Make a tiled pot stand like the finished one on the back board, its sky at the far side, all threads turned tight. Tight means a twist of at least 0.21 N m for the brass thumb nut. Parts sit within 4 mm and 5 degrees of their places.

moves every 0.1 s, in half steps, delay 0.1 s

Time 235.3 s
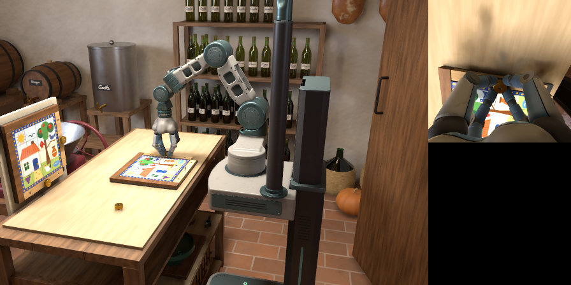C520 R446656648500600500560500420022t500480657i522500657m500521658r480500657e502549631

R501502498500614500500m502476487
R501500498500616500500m502476487
R501502498499616502500m502476487e502504501
R501502498499616502500m502476487
R501500498500614500500m502476487
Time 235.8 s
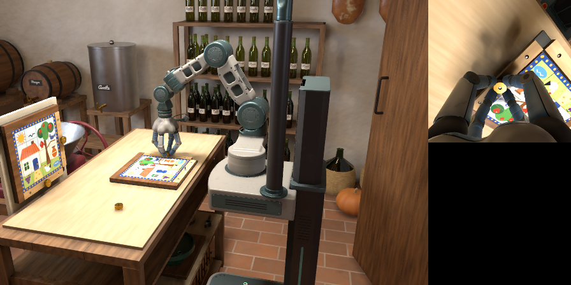C520 R446656648500600500460500408022t500480657i522500657m500521658r480500657e502549631

R500502497498614499500m502476487
R500502497498616499500m502476487
R500502497500616500500m502476487e500506500
R500502497500616500500m503476487
R500500497499614502500m503476487
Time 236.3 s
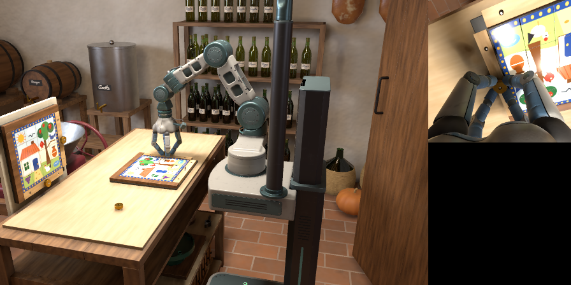C520 R446656648500600500402501480022t500480657i522500657m500521658r480500657e502549631

R497502498500614500500m503475487
R497502498500616500500m503476487
R498502499500616500500m503476487
R498502499499614502500m503476487e502502501
R498502499500614500500t501515493m503475487
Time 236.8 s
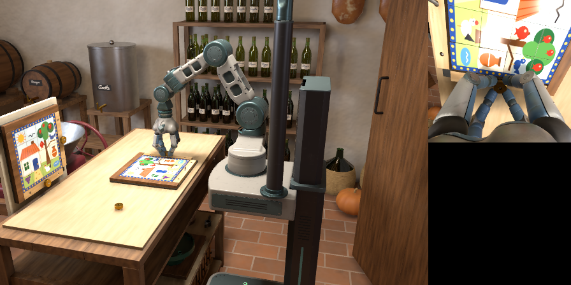C520 R446656648500600500443500582022t500480657i522500657m500521658r480500657e501548631

R497502500500616500500m503476487
R497502500500616500500m503475487
R497502500502616501500m503476487r522500488e504500498
R497502500502616501500m503475487
R497502500500616500500m503475487
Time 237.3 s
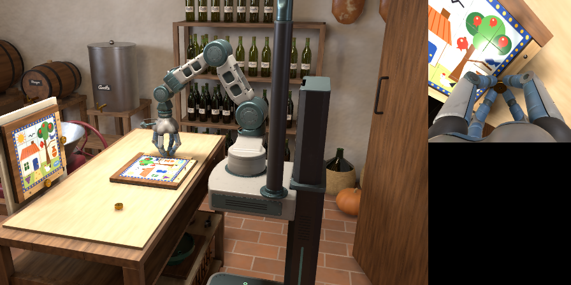C520 R446656648500600500544500590022t500480657i522500657m500521658r480500657e501548631

R499502502499616502500m503475487
R499502502500612500500m503475487
R499502502500590500500m503475487e502506501
R499502502500562500500m503475487
R500502500502532501500m503475487
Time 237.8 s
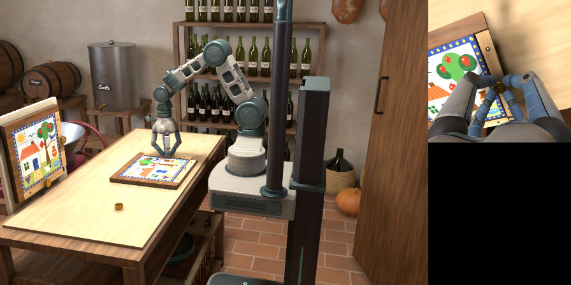C520 R446656648501600500597500522022t500480657i522500657m500521658r480500657e501548631

R500502500500512500500m503475487
Rm503475486
Rt501515493m503475486
R500502500500498500500t500512495i482500491m502481491r516500492
R500502500500496500500t500504498i494500497m501493497r506500497
R500502500500490500500t500499500i501500500m500501500r499500500
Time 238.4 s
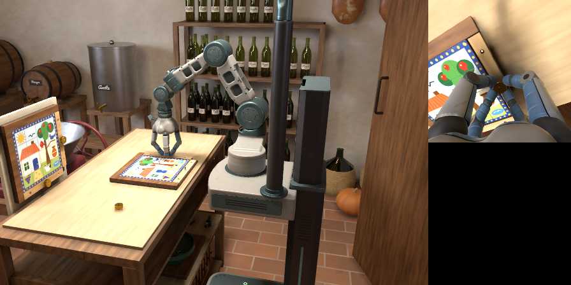C520 R446656648500600500600500507023t500480658i522500657m500521658r480500657e501548631

R500502500500472500500t500497500i503500500m500503500r497500500
R500502503500448500500t500495500i505500500m500505500r495500500
R499502502500418500500t500492500i507500500m500507500r492500500
R500500500500394500500i505500500m500505499r492500500
R500498500500384500500t500497500i502500500r496500500
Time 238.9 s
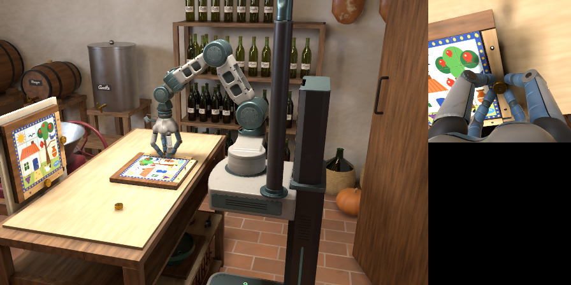C520 R446657648500600500594500534032t500475658i526500657m500526658r476500657e501548631

R500498500500384500500r499500500
R500500500500384500500i499500500r501500500
R500500500500382500500e506506499
R500500500500382500500m500499500
R500498500500384500500
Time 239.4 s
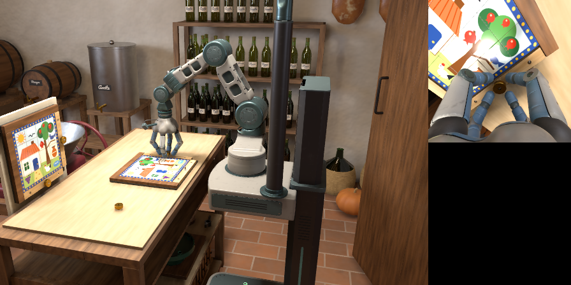C520 R446657648500600500505500600040t500470658i529500657m500530657r471500657e501548631

R498498499500384500500
R500500500500382500500
R502500501500382500500
R500500500500384500500
R500500500501384498500e504504498
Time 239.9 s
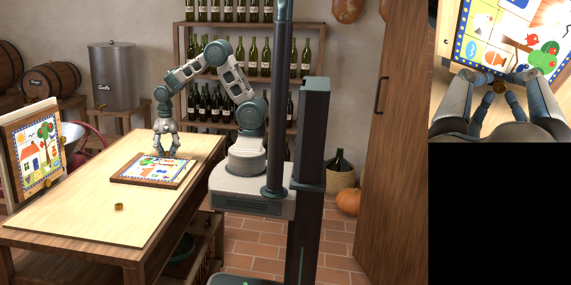C520 R446656648500600500420500560039t500470658i529500657m500529657r471500657e502548631

R500500500501384498500
R500498500500384500500
R498500499500382500500
R500500500500382500500
R500498500500384500500
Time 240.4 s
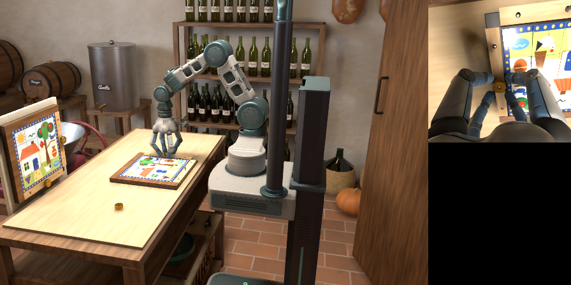C520 R446656648500600500414500449039t500470658i529500657m500529657r471500657e502549631

R500498500500384500500e503504500
R500500500500384500500
R501500498502384501500
R498500499502382501500
R500500500500382500500
